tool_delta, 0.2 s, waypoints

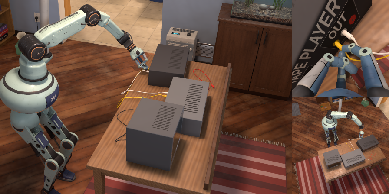R 55 1257 2089, 67 65 -35, -69 73 3, 17, tips 0 28 101, 10 6 144, -5 8 143. Base. Camera 1307, 2 58 81, 100 -3 0

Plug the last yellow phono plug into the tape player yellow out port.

R502496505501500500485t500500500i491497495m509492494 B500500500
